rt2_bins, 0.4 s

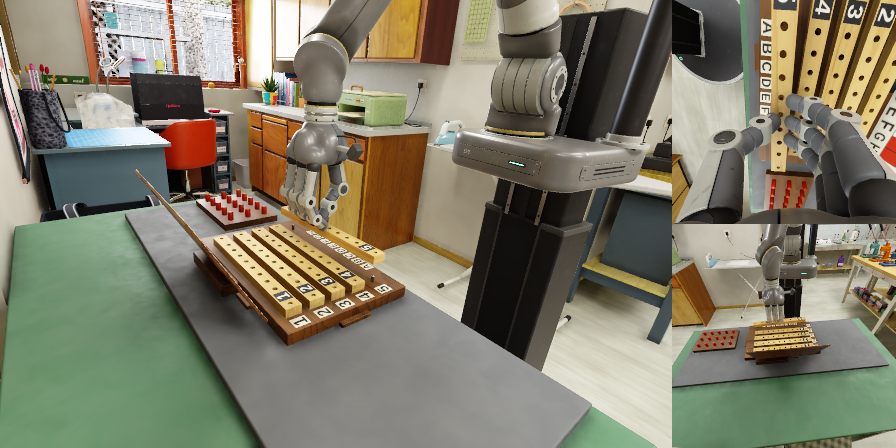R 505 -75 110, 0 0 -100, 98 19 0, 4, tips 0 -16 176, 30 11 178, 0 11 178, -30 11 178. Camera 817 528 362, -47 -80 -37, -87 49 6

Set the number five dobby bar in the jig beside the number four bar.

0 125 132 119 128 127 120 255 128 128 128 128 128 128 128 128 128 128 128 128
